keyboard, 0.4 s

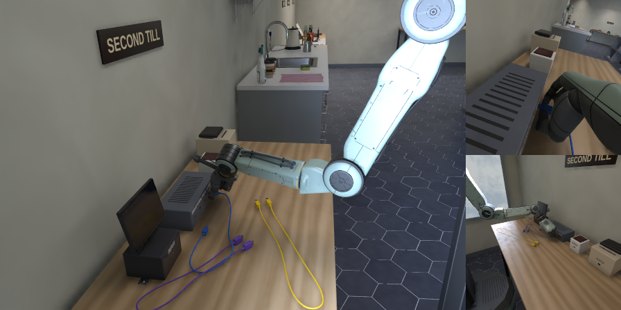R -103 639 1174, -38 92 11, 26 0 96, 3, tips 21 41 129, 25 71 130, 8 54 75, -14 52 67. Base. Camera 668, -2 38 92, 100 5 0

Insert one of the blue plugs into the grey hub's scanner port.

> a4 e1 x3 thumb 1 4 -3 index 2 -3 -4
